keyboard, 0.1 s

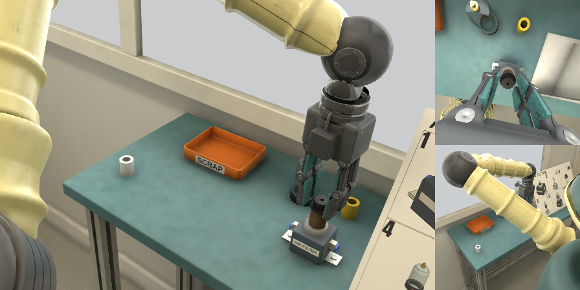R 183 440 550, 0 100 0, 74 0 -67, 34. Camera 1353, 3 54 84, 100 -5 0

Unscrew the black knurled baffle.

> e12
